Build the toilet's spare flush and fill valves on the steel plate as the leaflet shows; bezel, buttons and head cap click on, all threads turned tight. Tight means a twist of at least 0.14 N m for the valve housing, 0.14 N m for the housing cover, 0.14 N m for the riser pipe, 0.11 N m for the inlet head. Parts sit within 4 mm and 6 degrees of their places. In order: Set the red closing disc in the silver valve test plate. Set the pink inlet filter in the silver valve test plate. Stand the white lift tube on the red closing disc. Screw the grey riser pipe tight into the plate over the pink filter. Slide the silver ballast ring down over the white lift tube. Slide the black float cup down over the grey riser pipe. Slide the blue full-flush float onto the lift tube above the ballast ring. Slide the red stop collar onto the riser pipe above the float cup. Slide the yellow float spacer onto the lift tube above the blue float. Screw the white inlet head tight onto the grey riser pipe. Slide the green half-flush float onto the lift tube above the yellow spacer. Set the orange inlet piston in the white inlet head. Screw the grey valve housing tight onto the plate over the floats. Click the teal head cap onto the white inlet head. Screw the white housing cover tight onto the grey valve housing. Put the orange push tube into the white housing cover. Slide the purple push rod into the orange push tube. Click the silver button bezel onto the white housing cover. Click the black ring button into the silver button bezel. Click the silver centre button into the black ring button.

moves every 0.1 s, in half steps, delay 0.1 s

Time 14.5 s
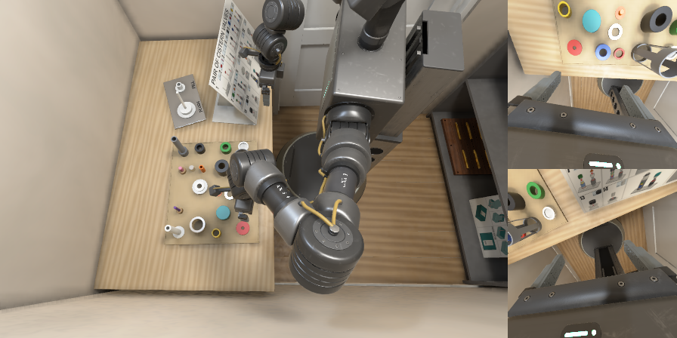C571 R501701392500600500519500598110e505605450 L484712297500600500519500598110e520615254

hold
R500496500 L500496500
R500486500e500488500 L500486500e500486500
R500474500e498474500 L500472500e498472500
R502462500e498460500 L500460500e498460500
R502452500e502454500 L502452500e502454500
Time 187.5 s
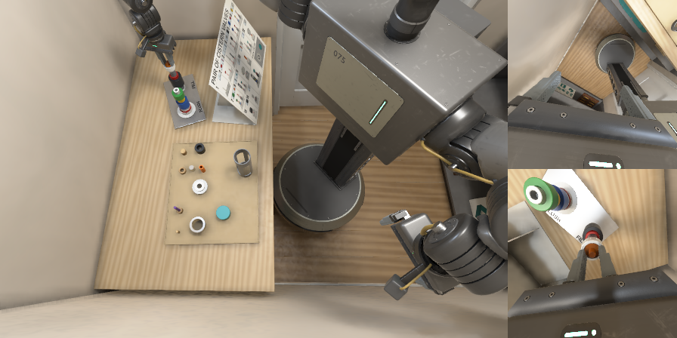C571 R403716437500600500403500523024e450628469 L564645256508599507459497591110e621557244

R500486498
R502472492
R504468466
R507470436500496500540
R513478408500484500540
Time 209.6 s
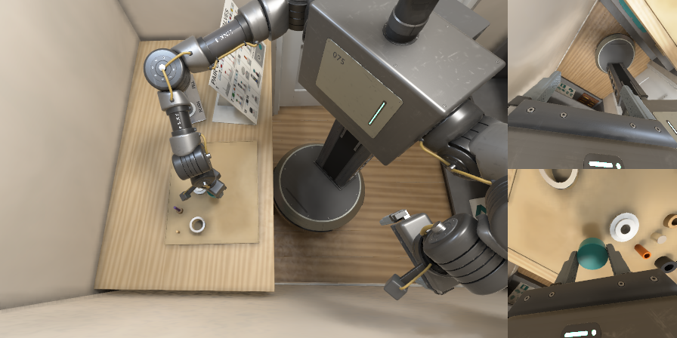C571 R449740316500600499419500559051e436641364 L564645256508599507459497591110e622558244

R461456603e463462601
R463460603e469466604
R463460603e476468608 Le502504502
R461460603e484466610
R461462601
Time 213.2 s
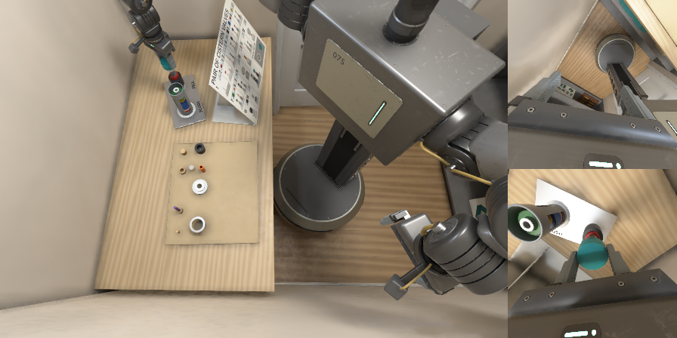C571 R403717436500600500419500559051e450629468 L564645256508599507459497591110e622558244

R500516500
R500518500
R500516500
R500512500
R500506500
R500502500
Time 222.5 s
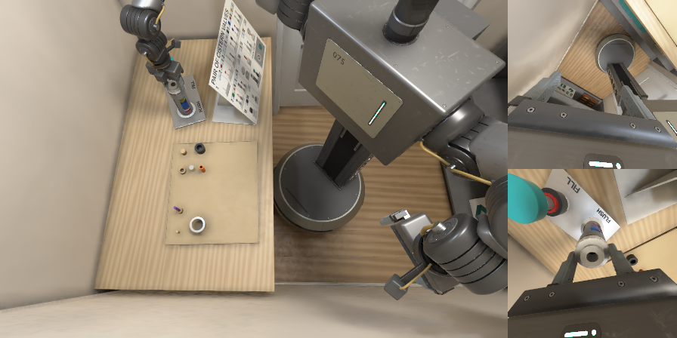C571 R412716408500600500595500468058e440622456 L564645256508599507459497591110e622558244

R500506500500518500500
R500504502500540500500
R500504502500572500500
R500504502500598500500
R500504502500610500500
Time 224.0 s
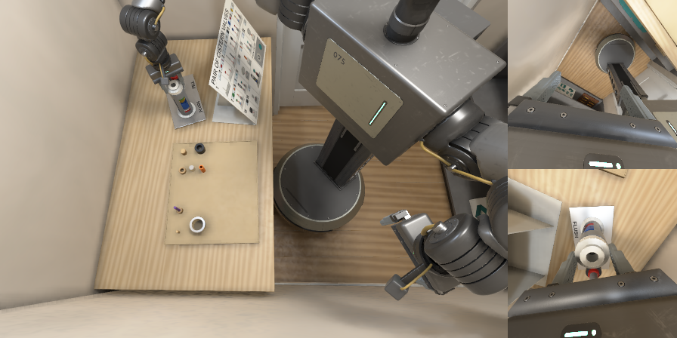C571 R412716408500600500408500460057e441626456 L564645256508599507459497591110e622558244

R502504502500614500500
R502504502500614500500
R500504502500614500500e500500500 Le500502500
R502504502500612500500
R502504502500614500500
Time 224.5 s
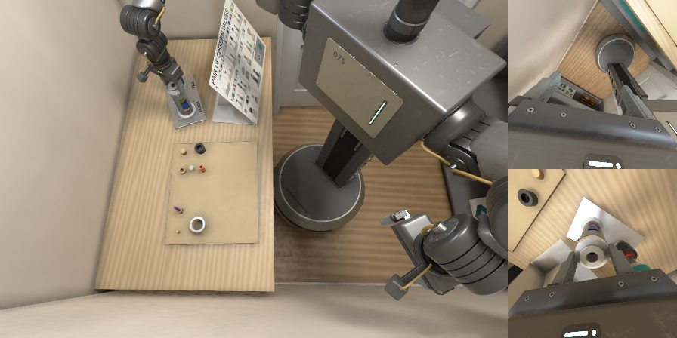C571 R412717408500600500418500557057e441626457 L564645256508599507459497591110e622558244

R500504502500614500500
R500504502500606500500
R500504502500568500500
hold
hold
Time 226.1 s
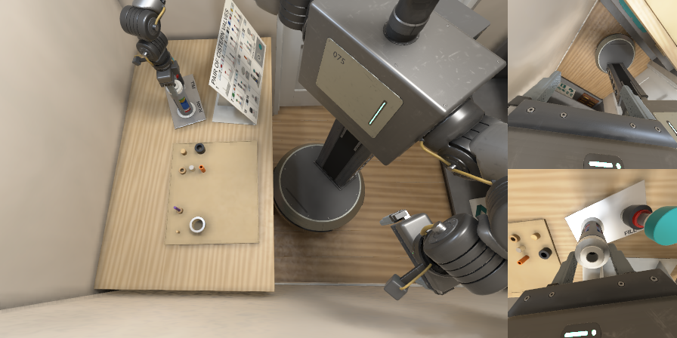C571 R412717408500600500486500599057e441628457 L564645256508599507459497591110e622558244

hold
hold
R500500500500490500500
R502502500500448500500
R502504500500404500500
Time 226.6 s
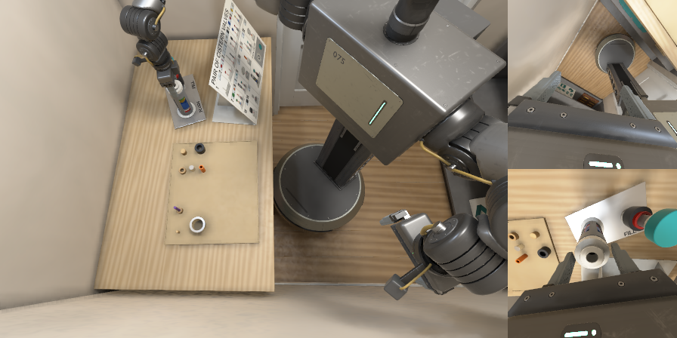C571 R412717408500600500479500598067e441628457 L564645256508599507459497591110e622558244

R500502502500384500500
R500500502500382500500
R500500500500380500500e500492496
R500500500502380500500
R500498500502380500500
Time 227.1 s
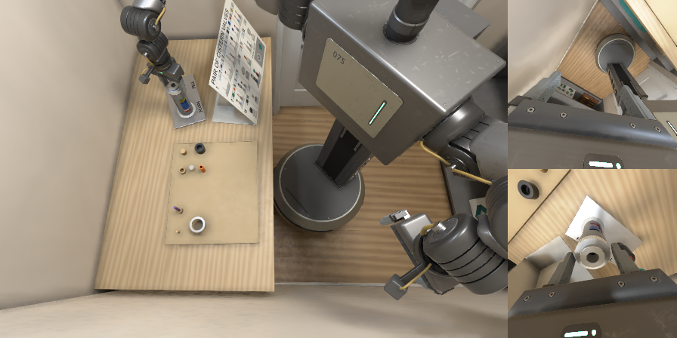C571 R412717408500600500405500530067e441627457 L564645256508599507459497591110e622558244

R502500500500380500500
R500500500500380500500
R500500500500378500500e500492500
R500500500500380500500
R500500500500380500500
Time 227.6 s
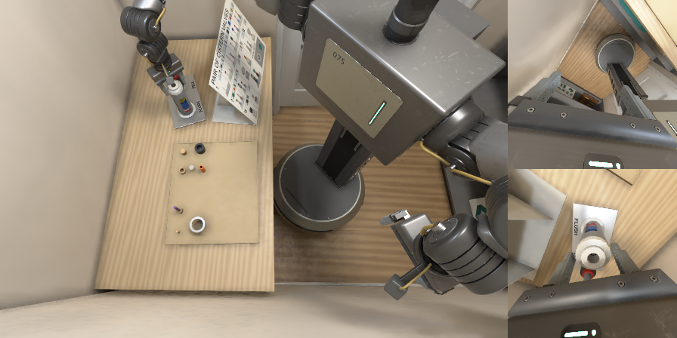C571 R412717408500600500429500429067e441626456 L564645256508599507459497591110e622558244

R500500500500380500500
R500500500500380500500e500492502
R500500500500380500500
R500500500500380500500
R502500500500380500500
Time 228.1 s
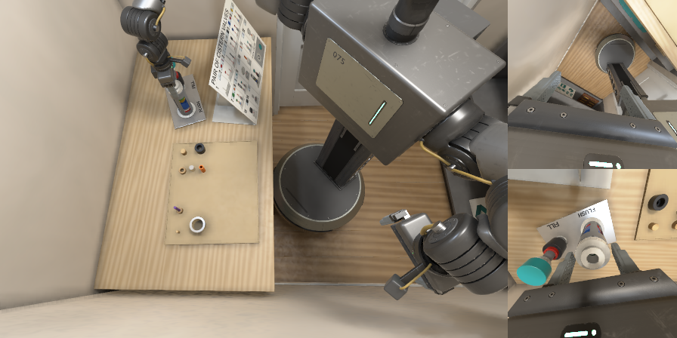C571 R412717408500600500530500405067e441625456 L564645256508599507459497591110e622558244

R502498500500386500500
R500500500500410500500e500492500
R500500500500442500479
R500500500500472500500
R500500500
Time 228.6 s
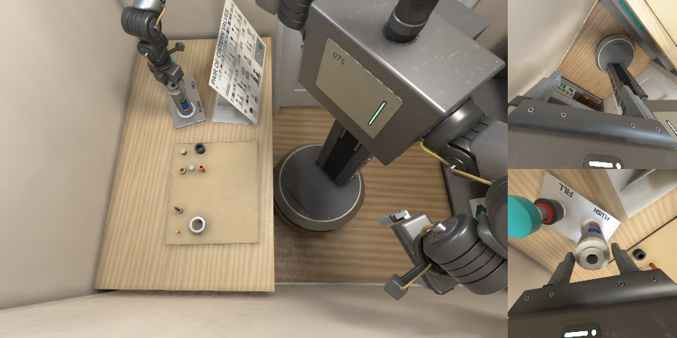C571 R412717408500600500589500454067e441624456 L564645256508599507459497591110e622558244

hold
hold
hold
R502500498500510500500
R502500498500550500500
R502500500500590500500
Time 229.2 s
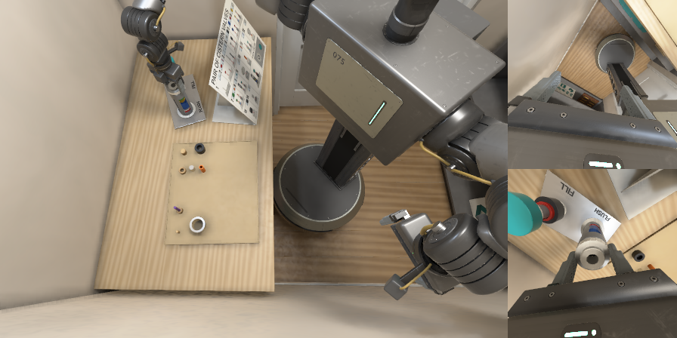C571 R412717408500600500588500453057e441624456 L564645256508599507459497591110e622558244

R500500500500612500500
R500500500500616500500e500500500
R500500500500614500500
R500500500500614500500
R500500500500614500500
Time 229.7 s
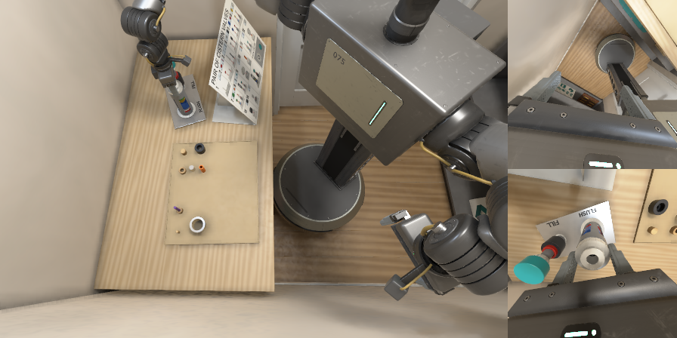C571 R412717408500600500515500401057e441625456 L564645256508599507459497591110e622558244

R500500502500614500500
R500500502500614502500e502500502
R500500502500614500500
R500500502500614500500
R500500504500616500500
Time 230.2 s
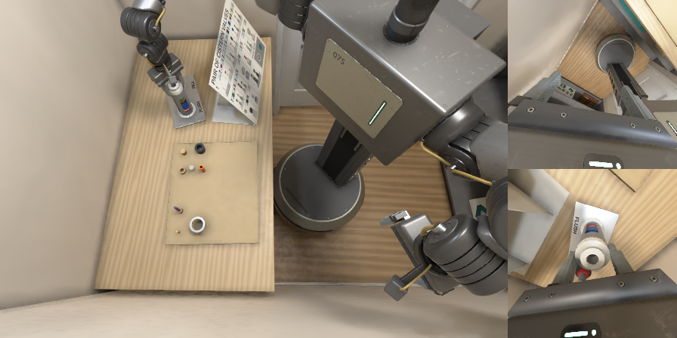C571 R412717408500600500423500436057e441626456 L564645256508599507458497591110e622558244

R500500504500614500500
R502500504500614500500e502500504
R502500504500614500500
R502500504500614500500
R504500504500614500500
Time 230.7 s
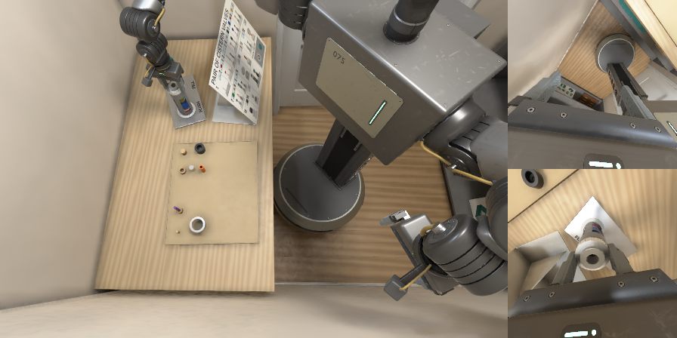C571 R412717408500600500406500534057e441627456 L564645256508599507459497591110e621558244

R504500504500614500500e500498502 Le500502500
R504500504502614500500
R504500504502604500500
R506500502500564500500
hold
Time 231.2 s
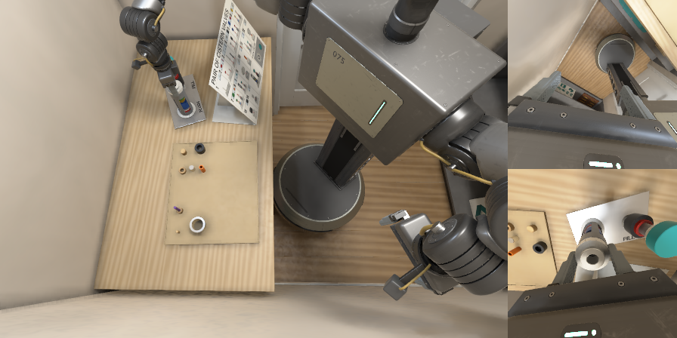C571 R412717408500600500479500598057e441628457 L564645256508599507459497591110e621558244

R506500502502504500500
hold
hold
R502498500500500500500
hold
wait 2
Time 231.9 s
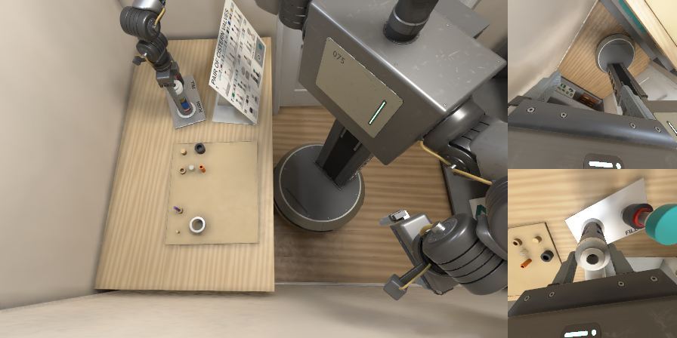C571 R412717408499600500490500600057e441628457 L564645256508599507459497591110e621558244

hold
R500500500500500500500
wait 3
R502500500500500500511
hold
hold
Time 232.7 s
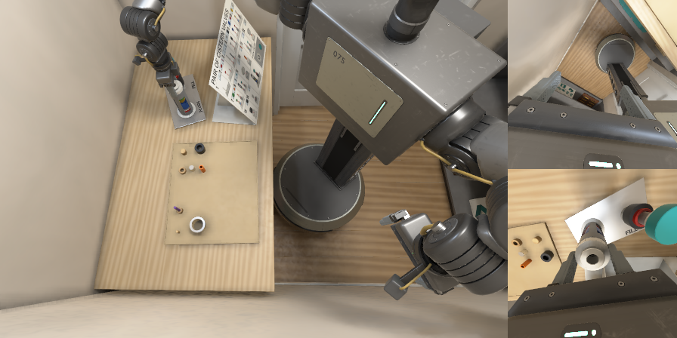C571 R412717408499600499490500600057e441628457 L564645256508599507459497591110e621558244

hold
R500498500500484500500
R504498500502440498500
R504500502502398498500
R504500500500382500500
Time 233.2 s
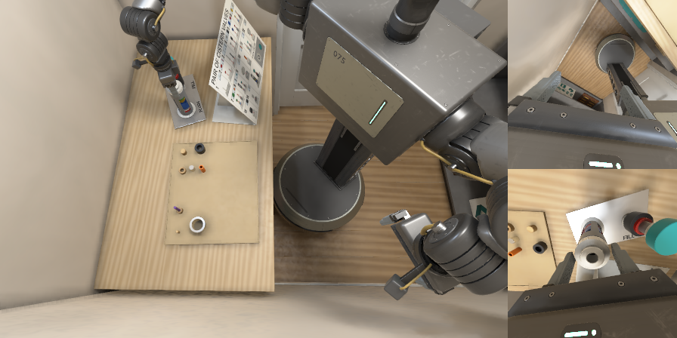C571 R412717408500600500462500593068e441628457 L564645256508599507459497591110e621558244

R502500500500380500500
R500500500500378500500e500490496
R500500500500378500500
R500498500500378500500
R500500500500378500500
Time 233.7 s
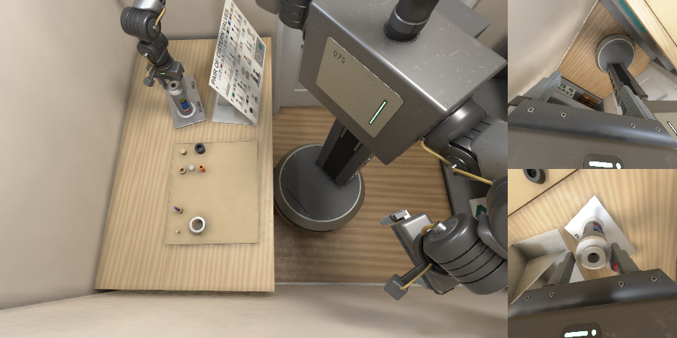C571 R413717408500600500400500509068e441627457 L564645256508599507459497591110e621558243

R500500500500378500500
R500500500500378500500
R500500500500380500500e500492498
R500500500500380500500
R500498500500380500500
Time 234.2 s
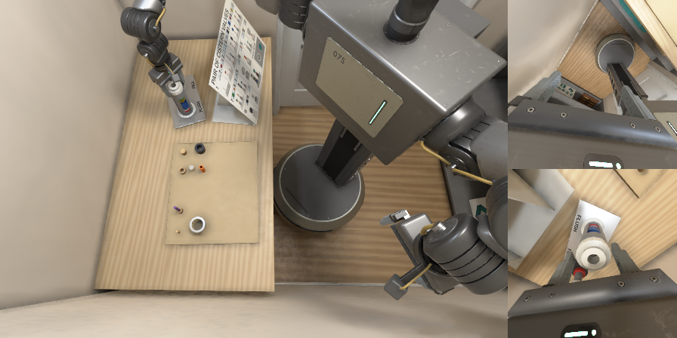C571 R413718408500600500448500415068e441627456 L564645256508599507459497591110e621558244

R500500500500378500500
R500500500498378500500e502494502
R500500500498380500500
R500498500500380500500
R502498500500388500500
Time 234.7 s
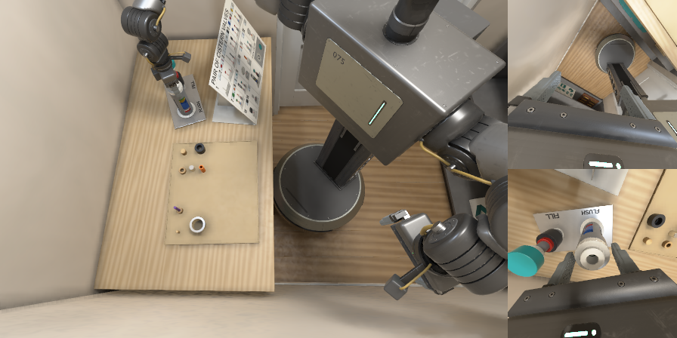C571 R412717408500600500552500415068e441626456 L564645256508599507459497591110e622558244

R500500500500414500500
R500500500500444500479
R500500500500472500500
hold
hold
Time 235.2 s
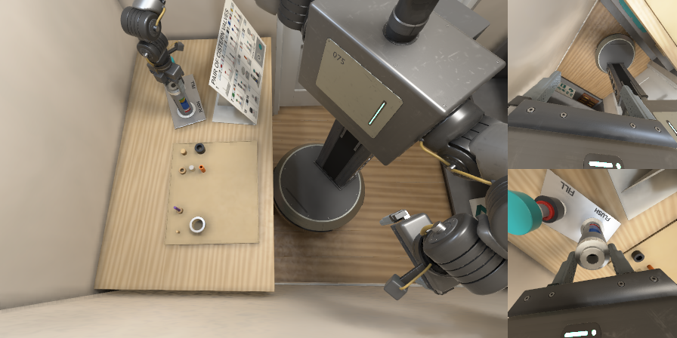C571 R412717408500600500590500456057e441626456 L564645256508599507459497591110e622558244

R504500498500516500500e498494496
R504500498500556500500
R504500500500594500500
R502500500500612500500
R502500500500616500500
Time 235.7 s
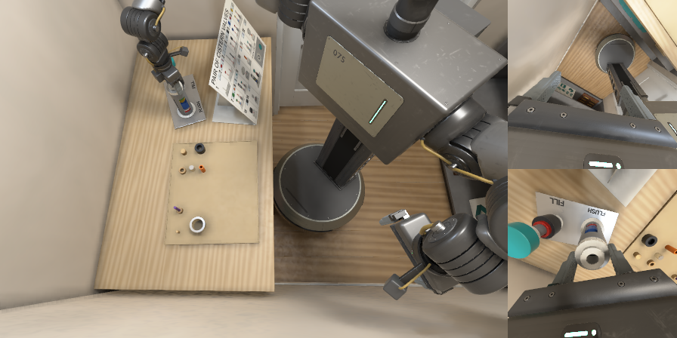C571 R412717408500600500562500421056e441625456 L564645256508599507459497591110e621557243

R502500500500616500500e502502500
R502500500500616500500
R502500500500614500500
R502500500500614500500
R502500502500614500500e502498498
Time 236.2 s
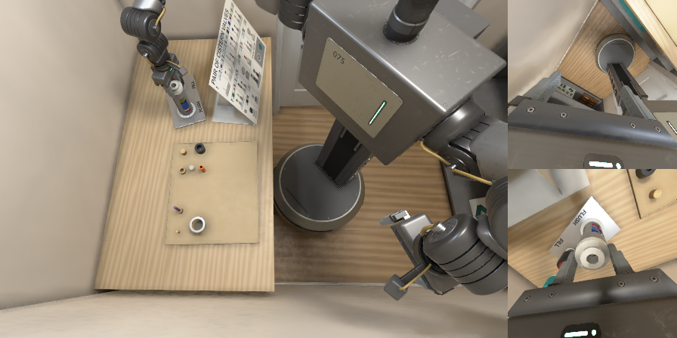C571 R412717408500600500463500407056e441627457 L564645256508599507459497591110e622558244

R502500502500614500500
R502500502500614500500
R502500502500614500500
R504500502500614500500
R504500502500614500500
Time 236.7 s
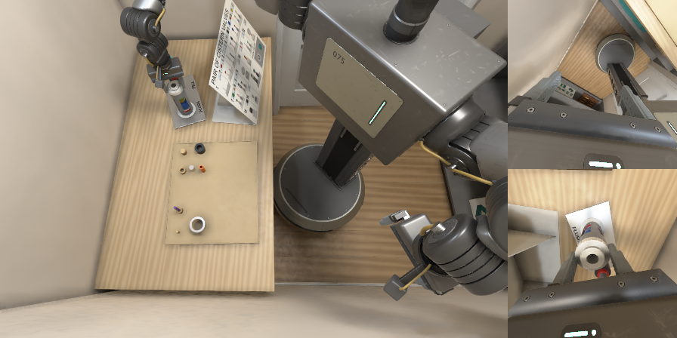C571 R412718408500600500401500484056e441627457 L564645256508599507459497591110e621558244

R504500502500614500500e502500502
R504500502500614500500
R504500502500614500500
R506500502500608500500
R506500502500596500500
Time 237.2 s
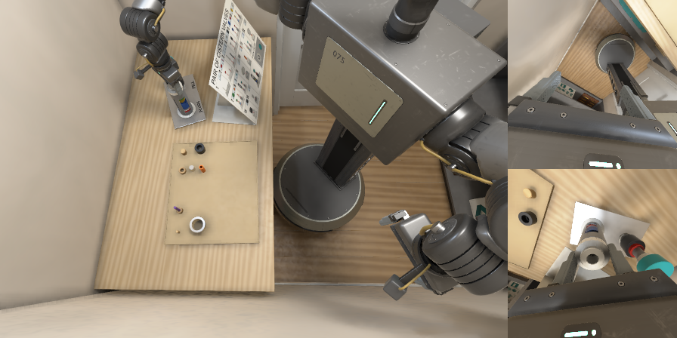C571 R412718408500600500436500577056e441628457 L564645256508599507459497591110e621558243

R506500502500578498500e502496502
R506500502500560498500
R506500502500542500500
R506500502500522500500
hold
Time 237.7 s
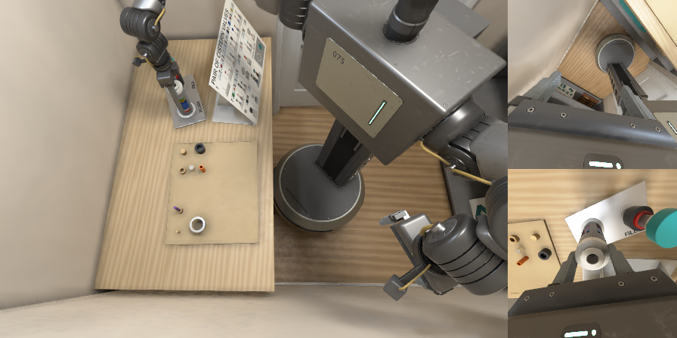C571 R412718408500600500487500599056e441628457 L564645256508599507459497591110e621558244

hold
R502498500
hold
hold
hold
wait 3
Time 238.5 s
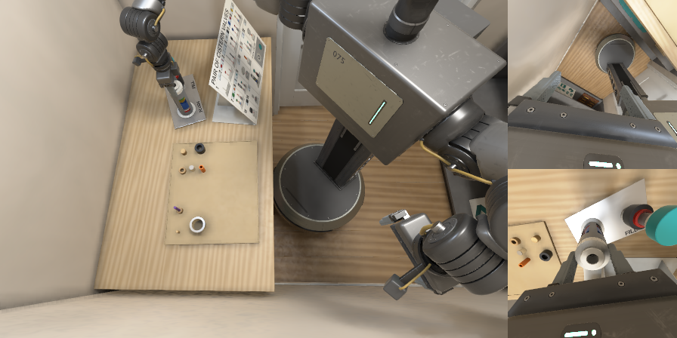C571 R412718408500600500488500599056e441628457 L564645256508599507459497591110e621558244

hold
hold
R502500500500500500515
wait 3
R500494500
R502478500
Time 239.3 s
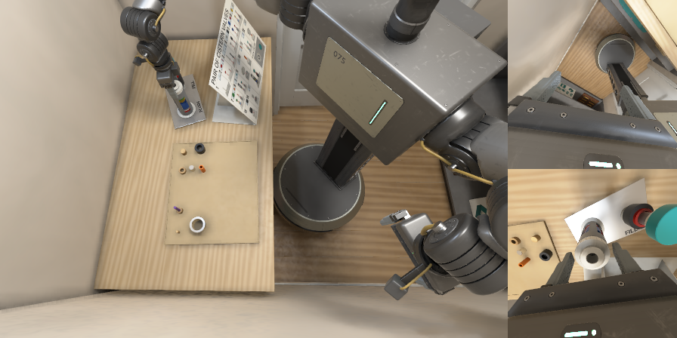C571 R412718408500600500488500599071e441628457 L564645256508599507459497591110e621558244

R506462496
R508452486
R512456468500496500500e488470480 Le502500500
R519478438500488498500e475462454
R527500416502482498461e465474435
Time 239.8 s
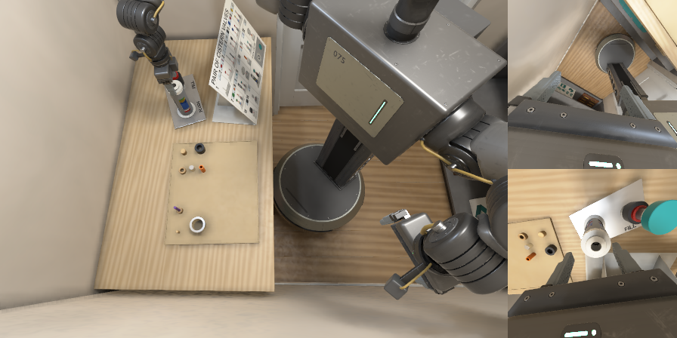C571 R414709405500600500487500599071e441625456 L564645256508599507459497591110e621558244

R531522404502476500500e461492423
R531532402500470500500e463502419
R531538406498468500500e467510414
R531544408498466500500e469512412
R531546408500464500500 Le500498498
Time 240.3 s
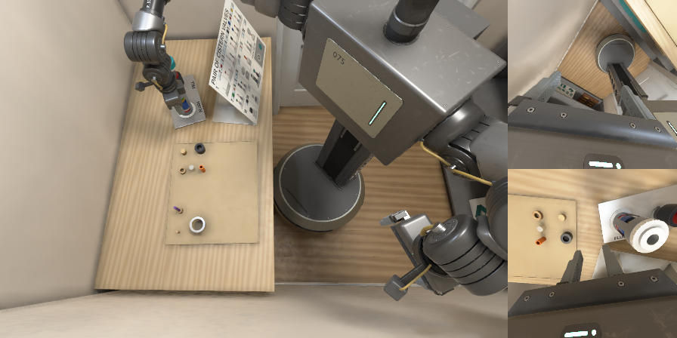C571 R421714381500600500465500594032e431622436 L564645256508599507459497591110e622558244

R529548408500464500500
R531552410500464498500
R529548410498466500500
R529552412498468500500e495532402
R527554418498472500500e501530404
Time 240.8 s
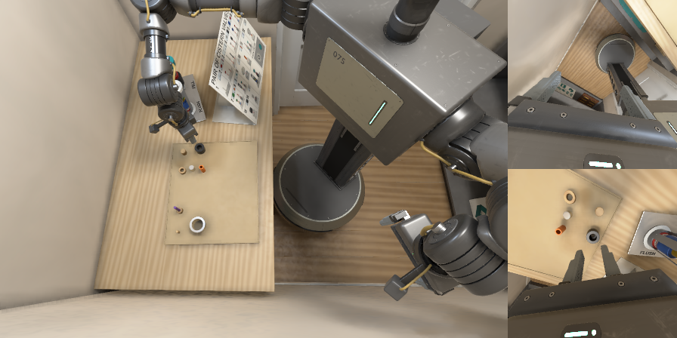C571 R429727357500600501437500578032e426629411 L564645256508599507459497591110e621558244

R525552424498478500500
R521542436498486500500
R515530458
R508520478
hold
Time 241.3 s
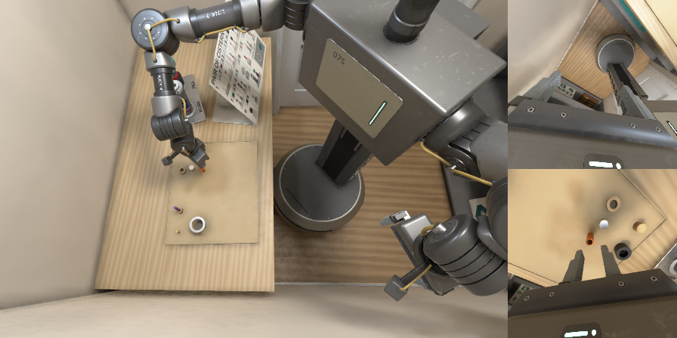C571 R435739340501600500425500566032e428637391 L564645256508599507459497591110e622558244

hold
hold
hold
R496510498
R492524498
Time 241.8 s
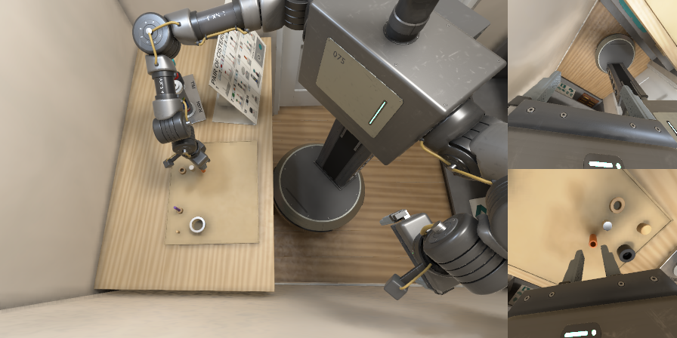C571 R435740339501600500425501566032e428638390 L564645256508599507459497591110e622558244

R494536498
R498540500500500502500
R500534502
R500520500
R500508500500500500500
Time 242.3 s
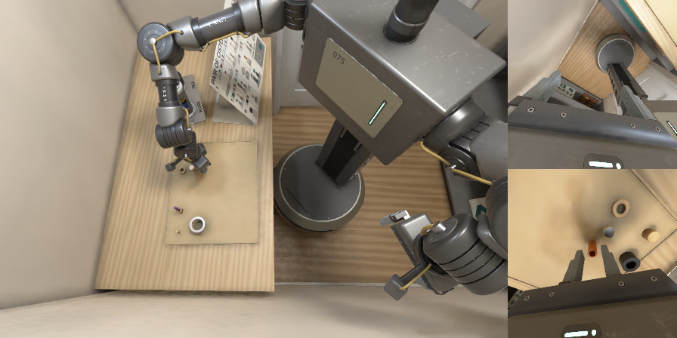C571 R434748339500600500425500566032e429644388 L564645256508599507459497591110e622558244

R500502500
hold
R500500500500500500476
hold
hold
hold
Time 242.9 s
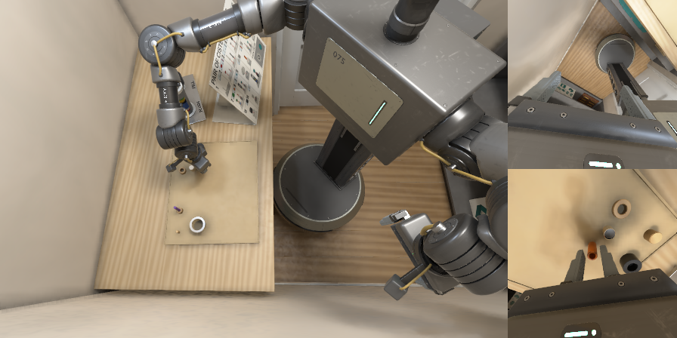C571 R434749339500600500425500566021e429645388 L564645256508599507459497591110e622558244

hold
hold
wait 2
R500486500
R500468500
R498448506e492460512
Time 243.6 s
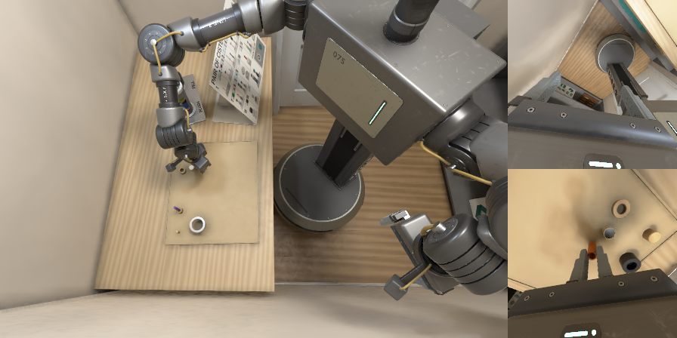C571 R434748338500600500425500566016e429644388 L564645256508599507459497591110e622558244

R496434516e492448522
R487424540 Le498498498
R481420564
R477426582
R471426588e499448598
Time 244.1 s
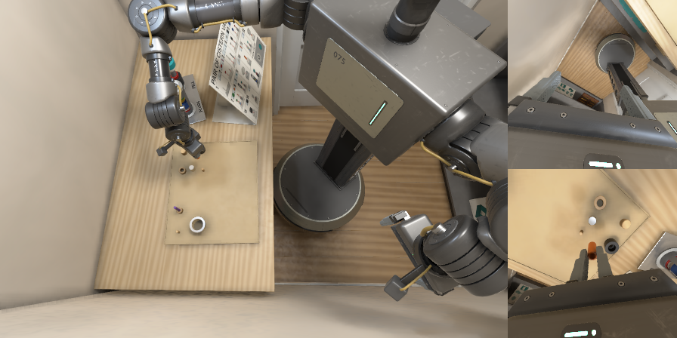C571 R431729348500600500425500566016e426632398 L564645256508599507459497591110e621558243

R471434592e505450598
R471436592 Le500498500
R471438592
R471444596
R469444596
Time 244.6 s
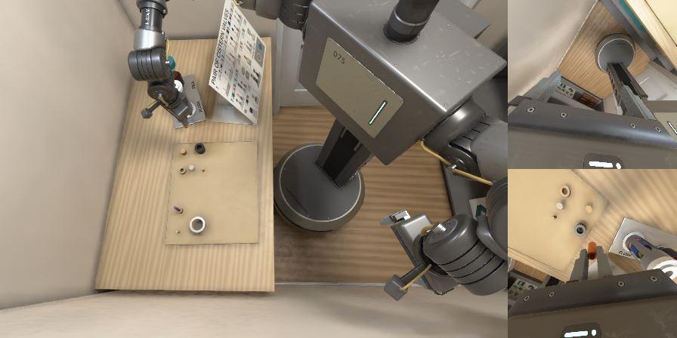C571 R424712372500600500425500566016e428621425 L564645256508599507459497591110e621558243

R469448600e535472591
R469454602e539472587
R469460600e539490581
R471478594e535506569
R473496584e529512552
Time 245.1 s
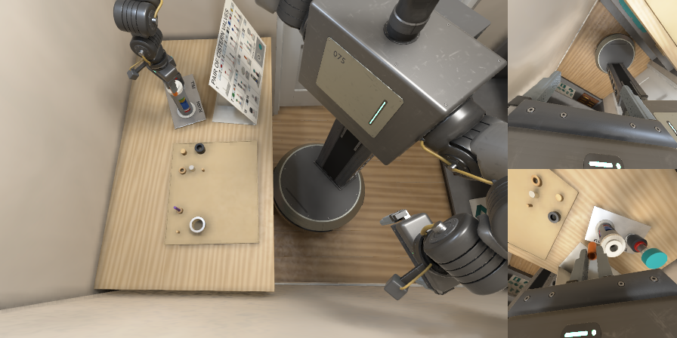C571 R416700398500600499425500566016e438615449 L564645256508599507459497591110e621558244

R481514554
R490520526
R496516508
hold
hold
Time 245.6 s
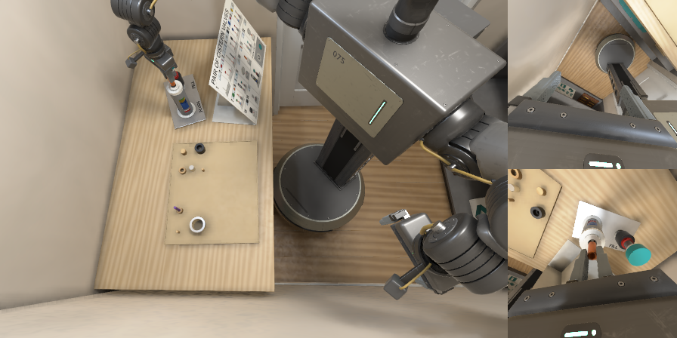C571 R412703408500600500425500566016e442618457 L564645256508599507459497591110e622558244

hold
hold
R498504500
R498510500
R500514500
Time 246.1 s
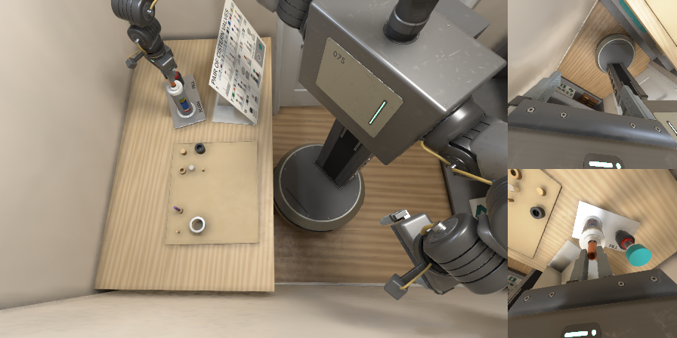C571 R412704408500600500425500566016e442618457 L564645256508599507459497591110e621558244

R500516500
R500524500
R500532500
R500528500
R500520500500500500514
